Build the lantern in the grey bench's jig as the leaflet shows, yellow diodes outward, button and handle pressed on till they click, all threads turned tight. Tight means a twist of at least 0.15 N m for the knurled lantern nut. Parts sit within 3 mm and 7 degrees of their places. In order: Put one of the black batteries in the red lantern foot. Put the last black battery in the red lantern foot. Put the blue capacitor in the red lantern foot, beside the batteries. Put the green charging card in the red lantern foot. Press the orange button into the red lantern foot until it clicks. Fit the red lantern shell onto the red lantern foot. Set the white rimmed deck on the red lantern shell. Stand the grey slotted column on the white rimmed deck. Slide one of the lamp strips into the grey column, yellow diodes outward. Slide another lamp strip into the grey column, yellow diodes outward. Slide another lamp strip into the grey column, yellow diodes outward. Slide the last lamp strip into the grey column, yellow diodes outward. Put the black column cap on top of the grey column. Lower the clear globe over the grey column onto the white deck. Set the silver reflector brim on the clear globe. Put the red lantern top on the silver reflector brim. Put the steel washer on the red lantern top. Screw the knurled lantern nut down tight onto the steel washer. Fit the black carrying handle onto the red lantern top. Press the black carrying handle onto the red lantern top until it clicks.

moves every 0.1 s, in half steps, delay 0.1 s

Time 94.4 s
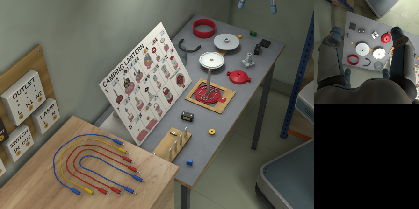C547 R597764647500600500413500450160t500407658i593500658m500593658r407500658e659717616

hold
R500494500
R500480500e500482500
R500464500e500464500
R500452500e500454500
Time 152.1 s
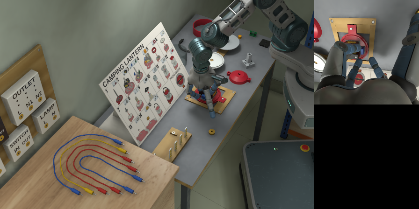C547 R538827574509599513404512475036t500467658i626500636m500522657r468500658e583717589

Rt500505501i493500506r503500501
Rt500505501r503500501
Rt500506500m500503500r504500500
Rt500506499i493500505m500503499r505500499
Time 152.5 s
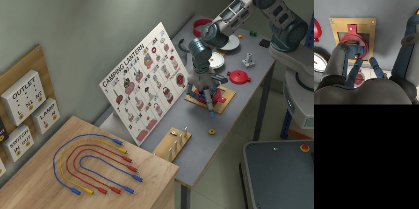C547 R538827574509599513404512475034t500472659i620500641m500525657r471500659e583717588

Rt500505499i493500505m500503499r506500499
Ri493500505m500503499r505500499
Ri493500505m500504500
Ri493500505m500505500
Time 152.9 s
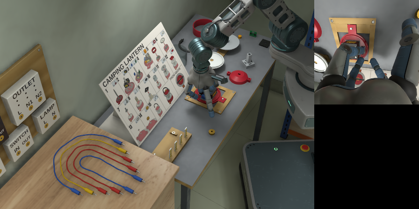C547 R538827574509599513404512475032t500478658i613500646m500528656r477500658e583717588

Ri493500505m500505501
Ri493500505m500505501
Ri492500504m500505501
Ri492500504m500505500
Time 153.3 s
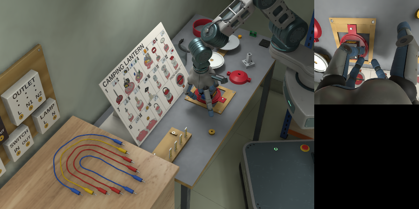C547 R538827574509599513404512475037t500478658i605500652m500534657r478500658e583717588

Ri492500504m500505500
R500494500i492500504m500505500
R500476500i492500503m500505500
R500452500i492500503m500505500
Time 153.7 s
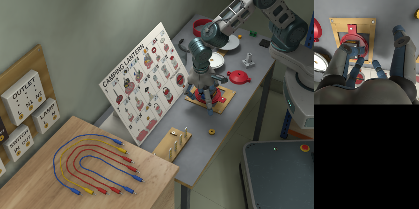C547 R537826574509599513404512475043t500478658i596500656m500539657r478500658e583717589

R500422500i492500503m500505500
R500400500i492500503
R503386504i492500503
R509390517498502500500i492500502
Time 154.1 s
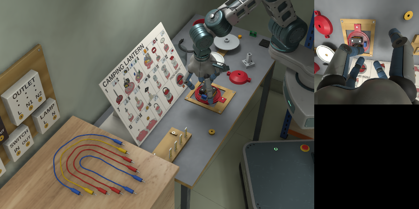C547 R538809574508599512404511475048t500478657i587500660m500544657r478500658e590712591

R529416545i492500502
R547452579496500501500i492500502
R559488597496500503500i492500502
R562512602494500503500i492500501
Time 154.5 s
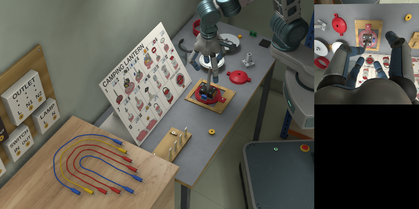C547 R544794585507599510404509475048t500478657i578500662m500545657r478500658e602707599

R562526600494502503500
R562530600494502503500i496500500
R564530600494500503500i496500500
R564528600493500503500i496500500
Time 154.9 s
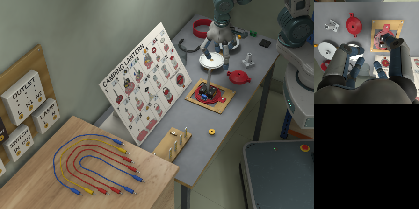C547 R557800606504600506403505476048t500478657i571500663m500545657r478500658e618704611

R562528602493502503500i496500500
R562530602493502503500i496500500
R562530600493500505500i496500500
R562528600493500505500i496500500e540504531
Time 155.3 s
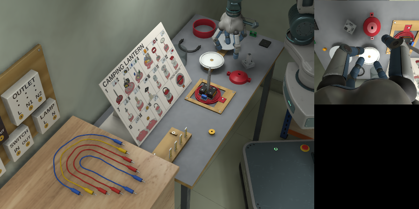C547 R570806627501600500403501476048t500478657i567500663m500545657r478500658e630704617

R562528600495502505500i496500500
R562530602495502505500
R562530600495502505500i497500500
R562530600494500503500
